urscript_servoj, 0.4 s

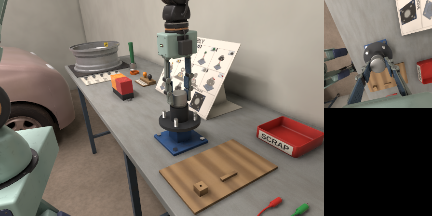R joints -39 21 -20 102 8 58 90, 463 185 160, 0 0 -100, 96 27 0, 47. Torso joints 351. Camera 301 -425 415, 16 89 -42, 98 -20 -6
servoj([-0.6836, 0.3752, -0.3449, 1.7860, 0.1442, 1.0062, 1.5782])
rq_move(169)
set_torso([0.351])

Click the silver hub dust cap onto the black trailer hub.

servoj([-0.6773, 0.4008, -0.3385, 1.8017, 0.1554, 0.9648, 1.5687])
rq_move(185)
